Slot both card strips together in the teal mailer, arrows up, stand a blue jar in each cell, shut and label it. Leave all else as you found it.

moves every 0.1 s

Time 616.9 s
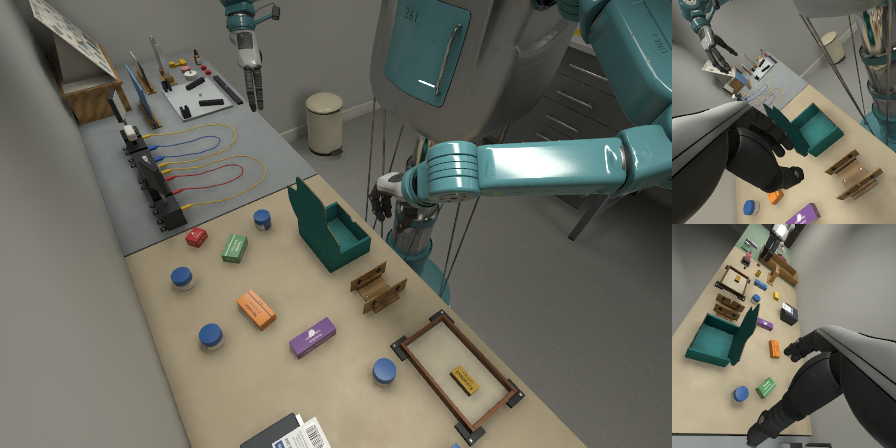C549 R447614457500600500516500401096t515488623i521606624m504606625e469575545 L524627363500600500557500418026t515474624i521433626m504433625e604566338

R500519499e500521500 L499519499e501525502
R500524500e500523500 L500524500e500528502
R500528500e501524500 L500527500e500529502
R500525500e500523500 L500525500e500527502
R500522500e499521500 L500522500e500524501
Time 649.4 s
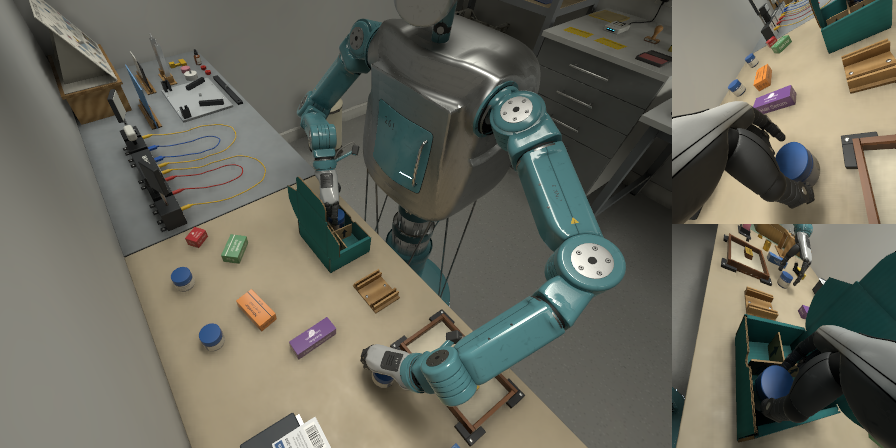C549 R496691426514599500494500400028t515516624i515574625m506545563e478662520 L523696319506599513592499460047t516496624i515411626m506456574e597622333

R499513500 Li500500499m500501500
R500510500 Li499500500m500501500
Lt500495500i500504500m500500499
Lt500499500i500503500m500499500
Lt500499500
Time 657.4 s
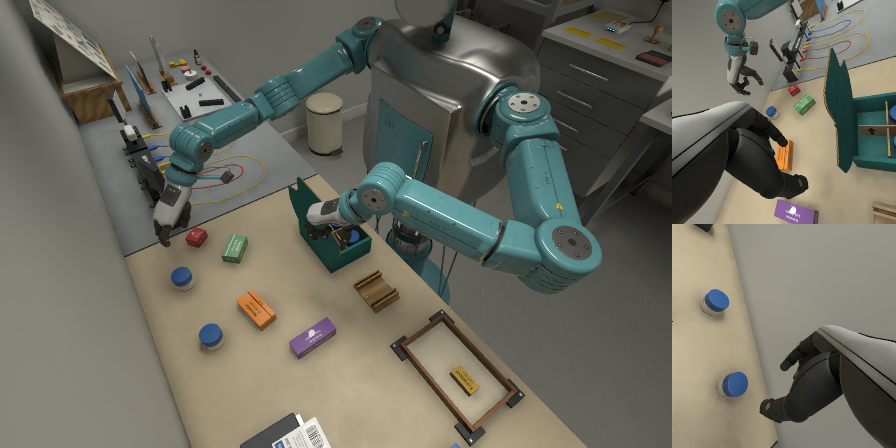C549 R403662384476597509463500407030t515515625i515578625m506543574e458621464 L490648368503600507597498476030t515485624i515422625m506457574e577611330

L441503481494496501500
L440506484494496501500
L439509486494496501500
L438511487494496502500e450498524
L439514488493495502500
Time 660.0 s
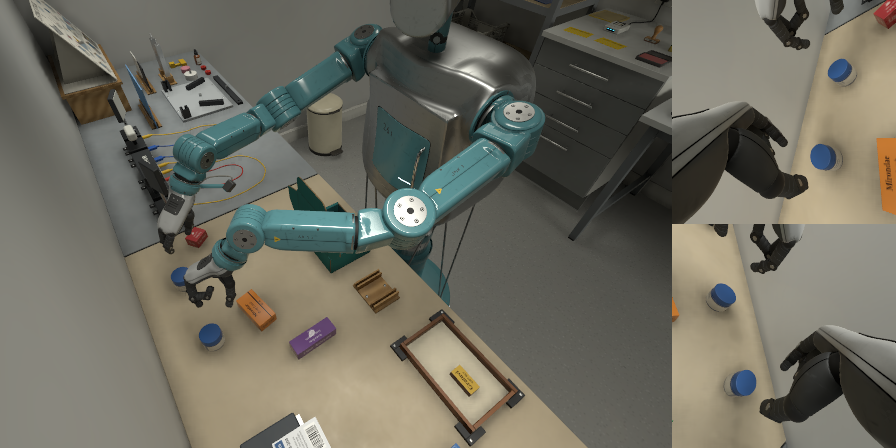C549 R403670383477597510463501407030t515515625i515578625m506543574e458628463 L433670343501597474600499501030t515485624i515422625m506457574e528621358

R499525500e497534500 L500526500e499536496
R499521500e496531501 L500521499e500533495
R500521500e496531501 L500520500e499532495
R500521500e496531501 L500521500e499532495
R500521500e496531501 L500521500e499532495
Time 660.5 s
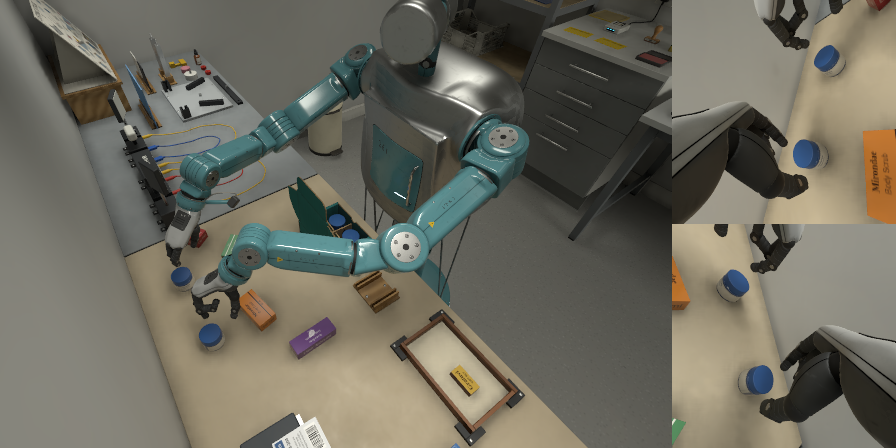C549 R403682384477597510463501407030t515515625i515578625m506543574e456645463 L433683343501597474600499501030t515485624i515422625m506457574e528639355

R500519500e496531501 L500520500e499532496
R501518500e496531500 L500518500e499533496
R500512500e496528500 L501512500e498531496
R500504500500500501500e498517499 Le499520500
L500499500
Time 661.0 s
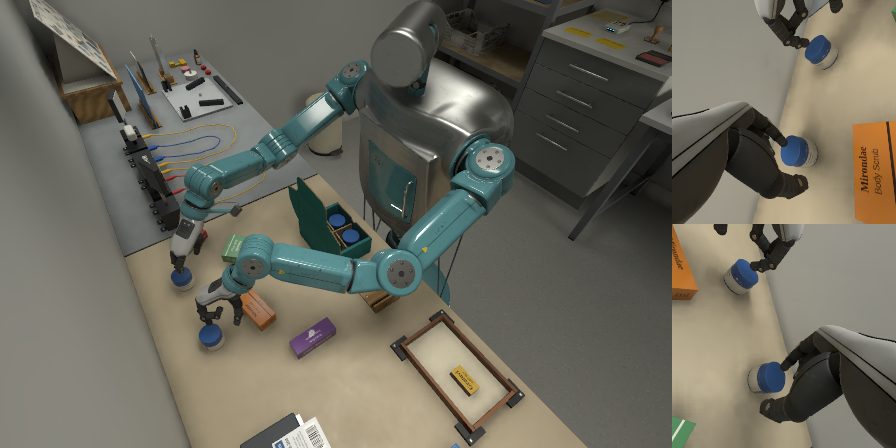C549 R403688384476597510463500407030t515515625i515578625m506543574e454660463 L433688342501597474600499501030t515485624i515422625m506457574e527655353

hold
hold
R500502500 L500502499500500500500
R499501499t500498500i500502500 L499501499t500502500i500497500
R492503493t500493500i500508500 L490502496500500501500t500507500i500492500
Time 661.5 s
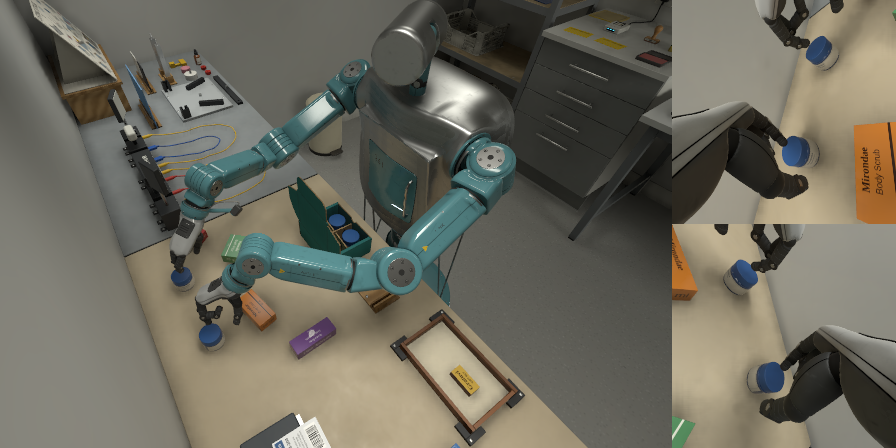C549 R402688383476596510463500407032t515514625i515579625m506543574e454659463 L432688342501597474600499501032t515485624i515421625m506457574e527655354

R484506485499500499500 L478505491
R483512485 L477510491i500496500
R489515490 L485515494
R495517495 L493517497500500501500
R498517498 L497517499
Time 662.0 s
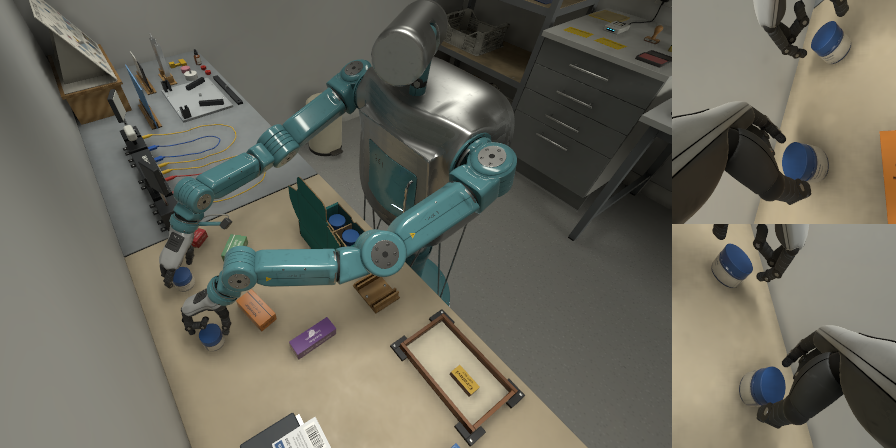C549 R397695378477597509463500407040t515509625i515585625m506543574e456652455 L424695339500597474600500501040t515491624i515415625m506457574e519649361

R500513500 L499512500
hold
hold
L501501500
hold
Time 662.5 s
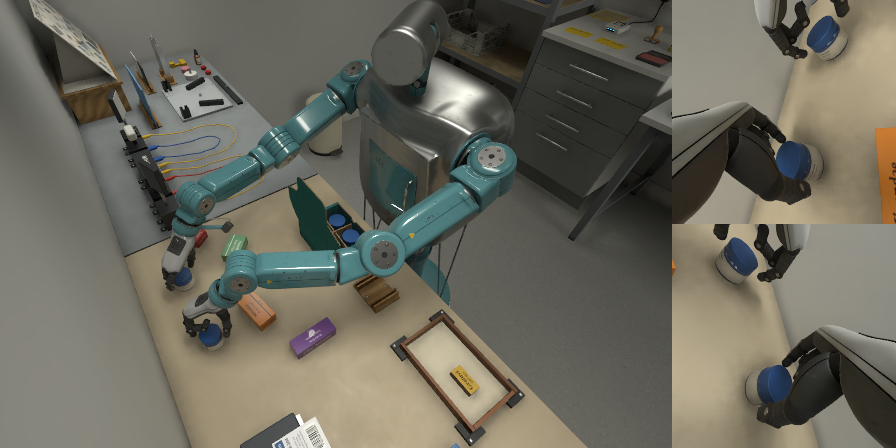C549 R397697378477597509463500407041t515509625i515585625m506543574e457653455 L424697339500597474600500501040t515491624i515415625m506457574e519650362

hold
Rt500503500i500498500 Lt500497500i500503500
Rt500509500i500492500 Lt500491500i500509500
Rt500513500i500488500 Lt500488500i500512500
Ri500488500 Lt500489500i500512500
Rt500498500i500499500 Lt500502500i500501500
Rt501501499i501497499 Lt501499499i501503499m500500499
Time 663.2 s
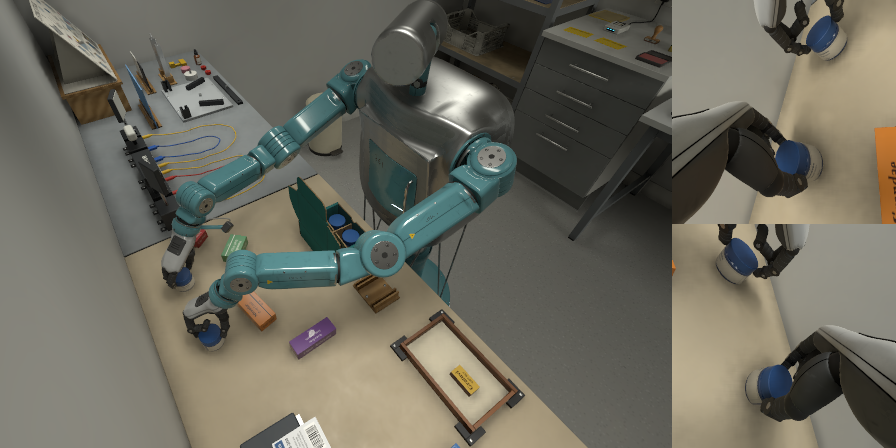C549 R397697378477597509463500407029t515516625i515577626m506543574e457653455 L424697339500597474600500501029t515485625i515424625m506457574e519651362

Rt501506499i501493499m500500497 Lt501494499i501507499m500500497
Rt501509499i501491499 Lt501490499i501510499
R500499500m500500497 L500499500i501509499m500500497
R500492500t501512498i501490498m500500497 L500492500t500489498i501511498m500500497
R500483500t500512498m500500497 L500483500t500488498m500500497
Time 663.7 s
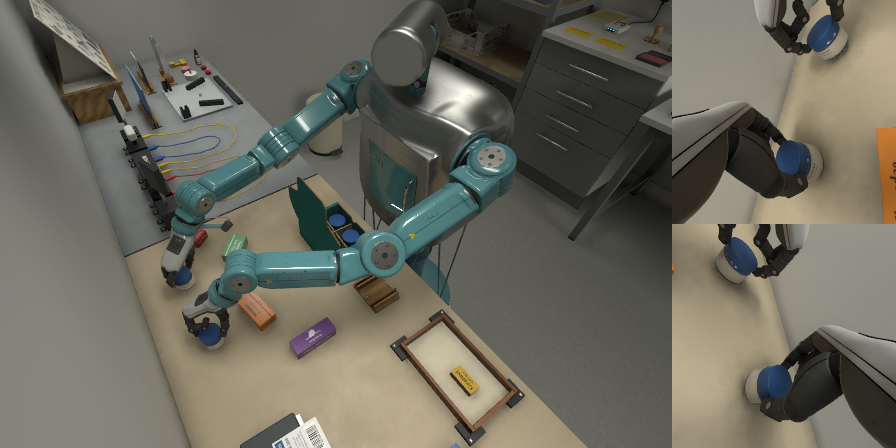C549 R397695378477597509463500407027t515517624i516575625m506543569e456653455 L424695339500597474600500501027t515483624i515425625m506457569e519650361

R503472505500499500500i501489498m500500497 L505472501500501500500m500500497
R508466511m500500497 L514466503m500500497
R516475524500497500500 L528474504500503500500
R523489535500496500500m500500497 L542489506500504500500t500489499m500500497
R527496542500496500500e493531547 L550496507500505499500
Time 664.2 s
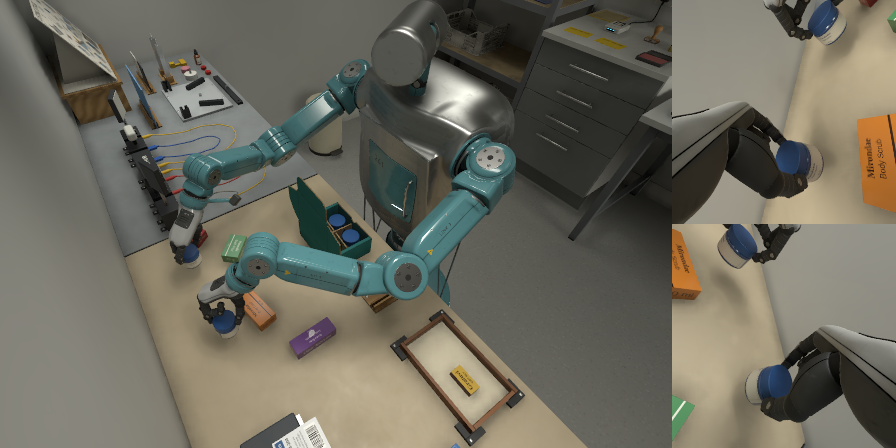C549 R404684389476597508467499406027t515517624i516576625m506543565e453660466 L438684341498597474600501496027t515483624i515425625m506457565e529655351

R527494542500496500500 L550494507500505499500
R523495535501496499500m500501498 L541494506500504499500m500499498
R517498526501497499500 L530498505501503499500
R509499514 L517499503
hold
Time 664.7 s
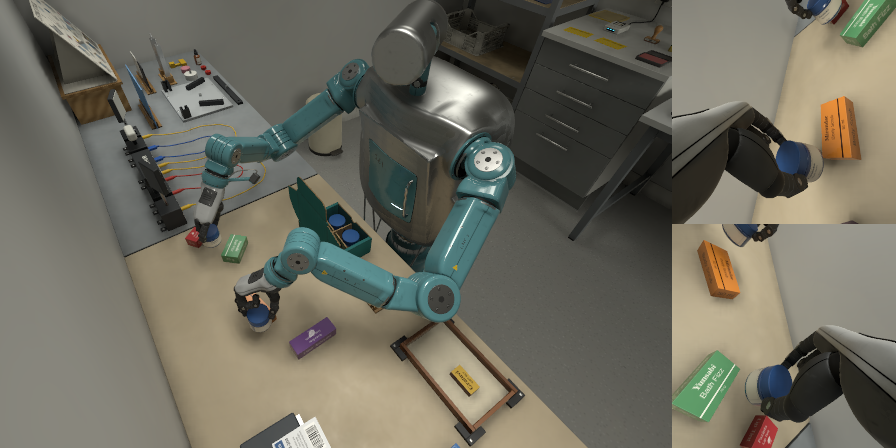C549 R413682403475597507472499404027t515517624i516576625m506544563e451669482 L454682344497597474600500490028t515483625i515425625m506456563e545661343

L501500500500500500500
R500500500
hold
R500495500 L500495500
R500488500e501488500 L500487500e500489503
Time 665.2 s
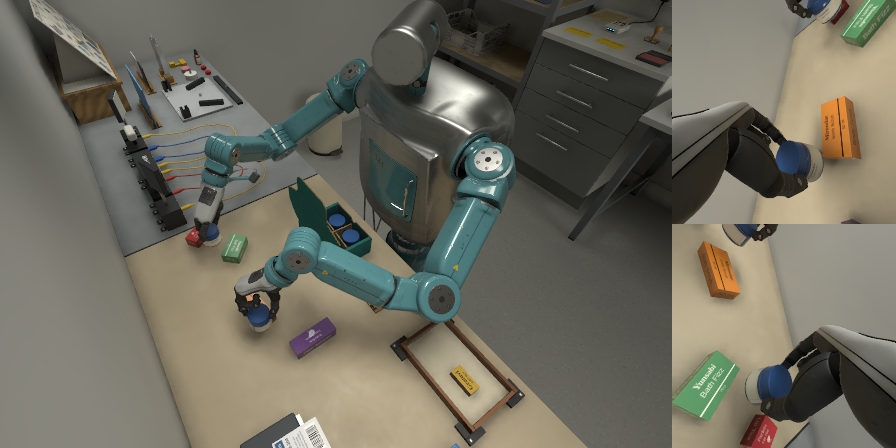C549 R413681403475597507472500404027t515517624i516576625m506544563e451668482 L454681344497597474600500490028t515483625i515425625m506456563e545661342

R501480500e504478501 L500479501e501481506
R501473501e505472501 L501473501e501477508
R501473501e504473500 L501473500e500477508
R500475499e504474500 L500476500500500500500e500478507
R500478499e505476500 L500479500e501479507
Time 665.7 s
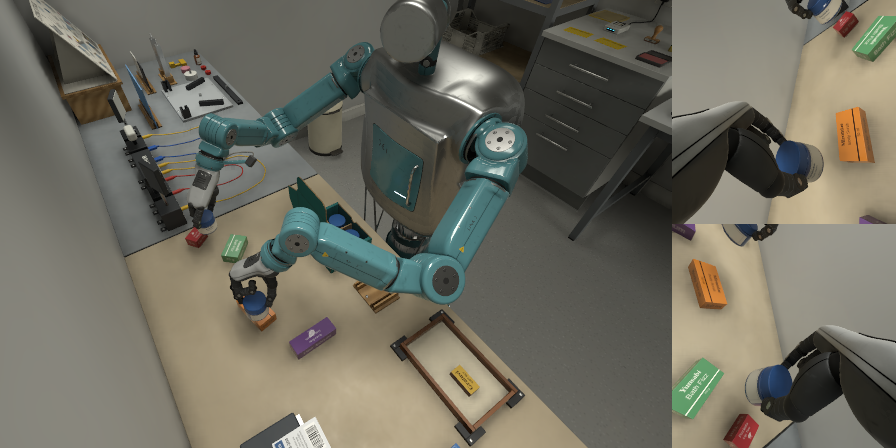C549 R413667403475597507472500404027t515517624i516576625m506544563e453655482 L454668344497597474600500490028t515483625i515425625m506456563e545650346

R500479500e505477500 L500479500e501479507
R500481500e505478501 L500480500e501479507
R500481500e505478501 L500481500e501479507
R500481500e505477500 L500481500e501479507
R500484500e506478501 L500484500e501481508
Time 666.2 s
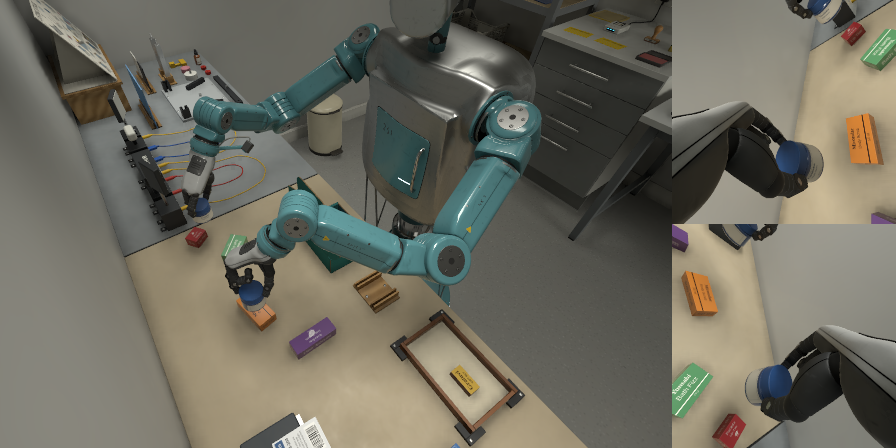C549 R413657403475597507472500404027t515517624i516576625m506544563e456642482 L454657344497597474600500490028t515483625i515425625m506456563e545639349

R500491500e506484501 L500491500e501487508
L499498500
hold
hold
hold
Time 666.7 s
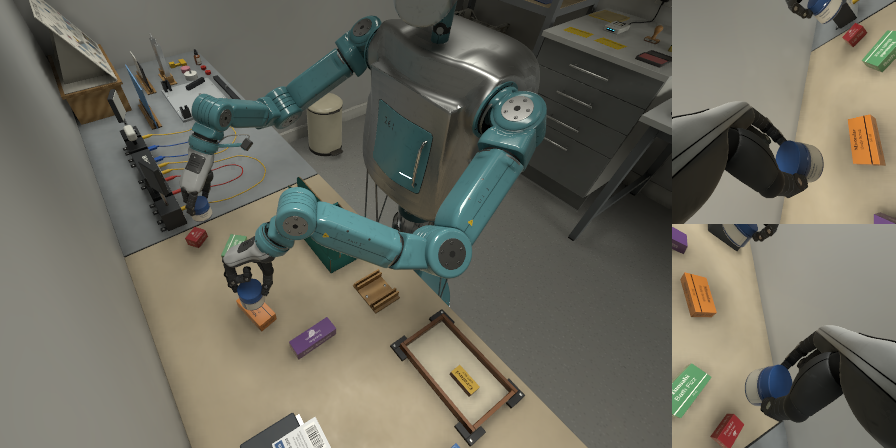C549 R413656403476597507472500404027t515517624i516576625m506544563e457638482 L454657344497597474600500490028t515483625i515425625m506456563e545636352

hold
R500499500 L514504504500501500500
L528511507500502500500
L542519508500503500500
L549525509500505500500
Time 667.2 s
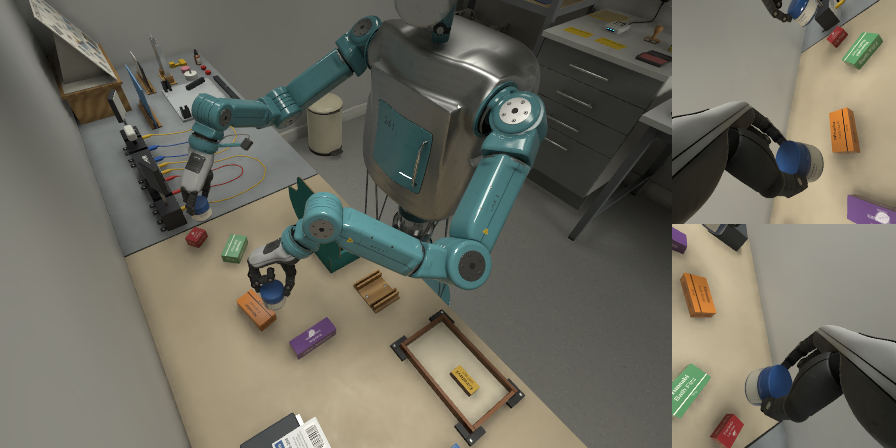C549 R413656403475597507472500404027t515517624i516576625m506544563e457638482 L467662346496596474599501487028t515483625i515425625m506456563e555641349

L552530509500506499500
L552532509500506499500
L552532509501507499500
L552531511501509499500
L553526516500511499500
